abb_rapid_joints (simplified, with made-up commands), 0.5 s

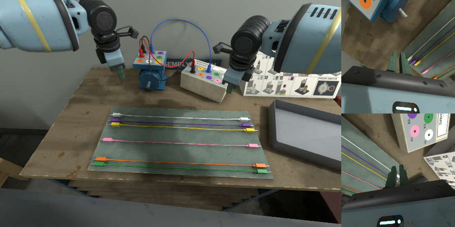R joints 126 27 -109 84 90 -77 -4, 604 -176 988, 21 -11 -97, 84 -49 24, 9. L joints 127 35 -106 80 95 -79 -17, 614 236 1014, 17 3 -98, -87 -47 -17, 9. Torso joints 441. Base. Camera 170 7 1348, 63 6 -77, 9 -100 0
T_ROB_R: MoveAbsJ [126.2,27.2,-108.6,83.7,89.6,-77.4,-3.6], v10, fine, tool0;
T_ROB_R: g_MoveTo 8.8;
T_ROB_L: MoveAbsJ [127.4,34.7,-106.5,80.4,94.9,-78.6,-17.1], v10, fine, tool0;
T_ROB_L: g_MoveTo 8.8;
Set_torso [441.2];
Set_base [0.0,0.0,0.0];

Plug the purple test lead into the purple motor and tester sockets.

T_ROB_R: MoveAbsJ [127.3,24.7,-115.6,87.1,89.9,-87.0,-12.9], v150, fine, tool0;
T_ROB_R: g_MoveTo 9.4;
T_ROB_L: MoveAbsJ [127.0,29.6,-112.8,87.7,91.1,-89.1,-16.9], v150, fine, tool0;
T_ROB_L: g_MoveTo 9.4;
Set_torso [442.4];
Set_base [-0.1,-0.1,0.0];
